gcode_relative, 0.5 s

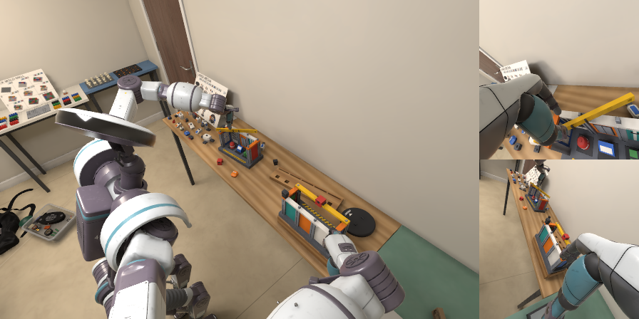R 430 -568 344, 0 0 -100, 71 70 0, 119, tips 21 -14 152, 30 130 154, 6 130 154. L 747 379 201, 3 4 -100, -71 -70 -5, 13, tips 21 -35 153, 23 -82 155, 8 -54 93. Camera 105 -689 1065, 39 62 -68, 78 -61 -11

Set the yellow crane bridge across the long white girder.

T2 G91 G1 X0.2 Y0.3 Z-4.4 A-0.3 B0.2 C0.3 S6.6
T2 M100 (thumb) 0.2 -3.9 -1.4
T2 M100 (index) 0.4 5.9 -1.4
T2 M100 (middle) 0.5 0.2 -1.8
